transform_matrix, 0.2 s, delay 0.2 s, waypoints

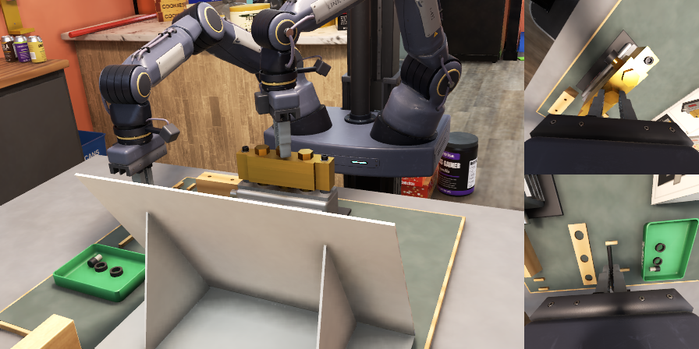R 667 -210 104, 0 0 -100, 100 1 0, 6. L 503 8 168, 0 0 -100, 78 62 0, 25. Base. Camera 1363 422 542, -80 -43 -41, -44 89 -8
right matrix: -0.006 1.000 0.002 0.667 1.000 0.006 -0.002 -0.210 -0.002 0.002 -1.000 0.104; gripper: 0.006
left matrix: -0.624 0.781 -0.001 0.503 0.781 0.624 0.001 0.008 0.001 0.000 -1.000 0.168; gripper: 0.025
base: 0.000 0.000 0.000

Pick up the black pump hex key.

right matrix: -0.006 1.000 -0.002 0.667 1.000 0.006 0.005 -0.210 0.005 -0.002 -1.000 0.104; gripper: 0.000
left matrix: 0.249 0.969 0.000 0.503 0.969 -0.249 0.002 0.007 0.002 -0.001 -1.000 0.167; gripper: 0.000
